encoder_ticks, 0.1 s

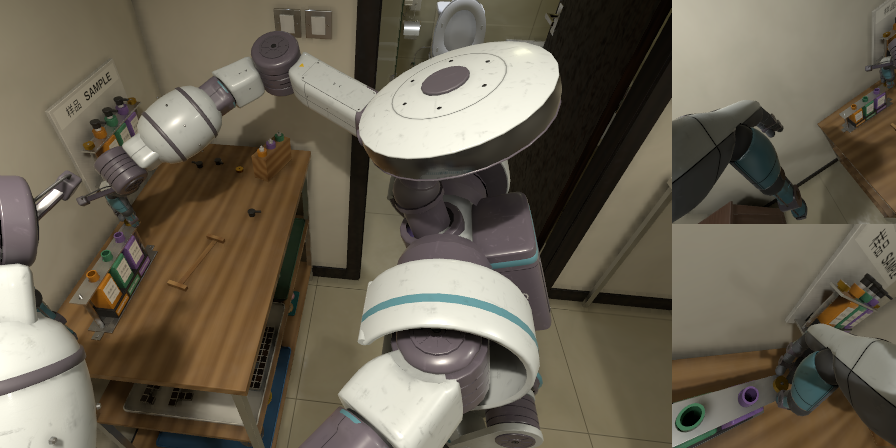R joints 129 32 -117 88 64 -75 102, 875 -189 973, 0 -1 -100, 78 -62 0, 21, tips 15 33 153, 34 77 154, 8 72 152. L joints 100 57 -30 121 73 -113 46, 607 307 1306, 0 0 -100, -100 0 0, 119, tips 22 14 152, 30 -130 154, 6 -130 154. Torso joints 453. Base. Camera 157 497 1761, 14 -70 -70, -98 -20 1
3513,2411,716,3051,2772,1194,3207,21,15,33,153,34,77,154,8,72,152,3188,2692,1710,3425,2874,760,2576,119,22,14,152,30,-130,154,6,-130,154,453,0,0,2048

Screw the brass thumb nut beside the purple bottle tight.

3512,2411,716,3050,2774,1195,3204,37,21,27,153,34,85,155,9,87,154,3188,2692,1710,3425,2874,760,2576,119,21,14,152,30,-130,154,6,-130,154,453,0,0,2048
